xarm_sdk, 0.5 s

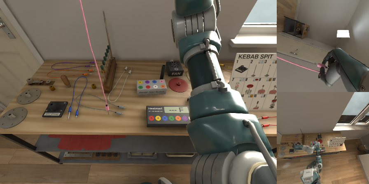R 473 -85 683, 96 -3 -27, 7 99 15, 2, tips 17 34 106, 18 56 109, 7 46 62, -10 43 55, -22 42 51. Base. Camera 120 -43 594, 56 -33 -76, -51 -86 0
arm.set_servo_cartesian([472.8, -85.1, 682.6, 151.2, 72.3, 148.2])
arm.set_gripper_position(16)
arm.move_thumb(17.3, 34.1, 106.3)
arm.move_index(18.4, 56.1, 108.6)
arm.move_middle(6.5, 45.7, 62.0)
arm.move_ring(-10.0, 43.2, 55.3)
arm.move_little(-22.0, 41.7, 50.6)
base.move(0.0, 0.0, 0.0)

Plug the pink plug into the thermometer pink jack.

arm.set_servo_cartesian([500.7, 17.9, 678.3, 166.7, 74.3, 170.8])
arm.set_gripper_position(0)
arm.move_thumb(18.2, 43.1, 102.3)
arm.move_index(20.4, 47.1, 103.6)
arm.move_middle(6.5, 44.7, 63.0)
arm.move_ring(-10.1, 43.3, 55.4)
arm.move_little(-21.3, 41.1, 51.2)
